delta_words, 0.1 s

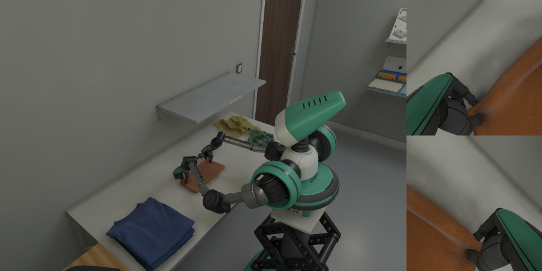R 10 1151 1525, 9 99 -6, -81 11 58, 0, tips 13 33 124, 17 51 126, 7 44 66, -10 41 58, -21 39 53. L -139 1150 1331, 8 99 -7, 70 -10 -70, 3, tips 15 -32 124, 17 -54 125, 7 -44 67, -10 -40 60, -21 -39 54. Base. Camera 1170, -1 53 85, 100 2 0

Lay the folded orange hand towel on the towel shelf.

R right 1 down 2 away 1 tipaway 0t504528489i506472485m500500498r500501498l500501499 L down 1 near 1 tipaway 0 close 3t503471489i505526487m500500497r500499498l500499498
